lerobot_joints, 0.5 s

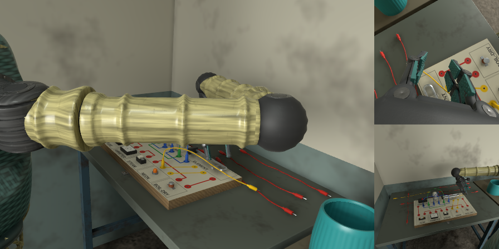R joints 100 71 77 115 -90 -116 26, 564 -481 134, -34 -36 -87, -34 91 -25, 53. Torso joints 573. Base. Camera -364 -817 566, 85 42 -33, 46 -89 5
{"j1.pos": 100.3, "j2.pos": 71.2, "j3.pos": 77.3, "j4.pos": 115.5, "j5.pos": -90.2, "j6.pos": -115.5, "j7.pos": 26.2, "grip.pos": 47, "t1.pos": 572.7, "forward.pos": 0.0, "left.pos": 0.0, "turn_left.pos": 0.0}

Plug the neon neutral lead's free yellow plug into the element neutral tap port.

{"j1.pos": 120.6, "j2.pos": 72.2, "j3.pos": 47.2, "j4.pos": 121.8, "j5.pos": -121.4, "j6.pos": -107.2, "j7.pos": -14.4, "grip.pos": 52, "t1.pos": 574.9, "forward.pos": 0.1, "left.pos": 0.0, "turn_left.pos": 0.0}
